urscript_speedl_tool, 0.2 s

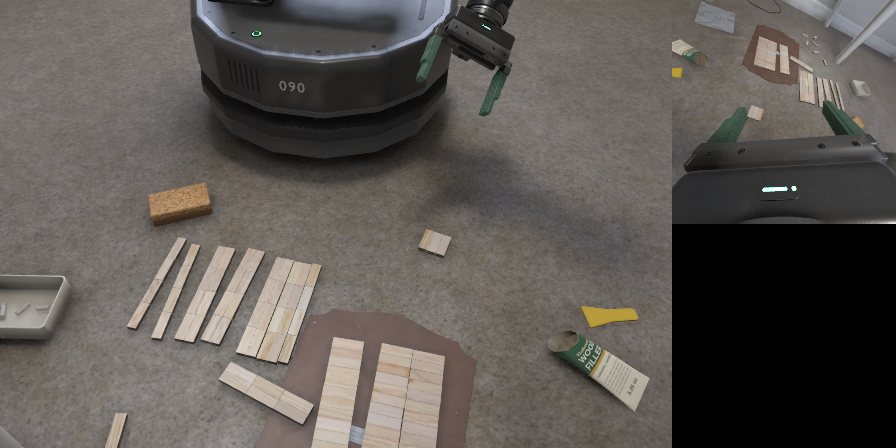R 191 480 731, -38 53 -76, -89 -44 14, 110. Camera 732, 0 74 68, 100 0 0

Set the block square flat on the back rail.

speedl(in_tool([0.002, -0.001, 0.000, 0.00, 0.00, 0.00]), a=5)
rq_move(0)
